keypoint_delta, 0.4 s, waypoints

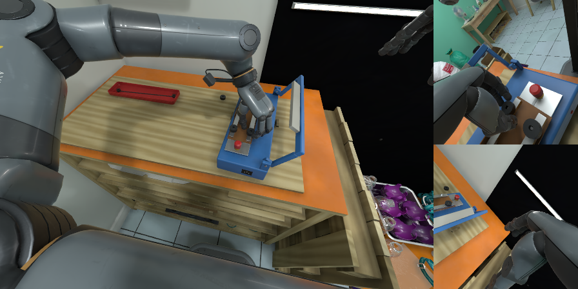R 389 161 330, 0 100 0, -7 0 100, 96, tips 17 -13 122, 29 106 123, 6 107 125, -18 107 121. L 102 369 336, -1 100 1, -72 -1 69, 27, tips 17 -25 123, 26 -69 124, 6 -69 124, -13 -40 64. Base. Camera 482, 0 80 60, 100 0 0

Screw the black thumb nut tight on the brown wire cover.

R501500499t500500500i500500500m500500500r500500500 L500500499493501468510500530t500500500i500500500m500499500r500500503
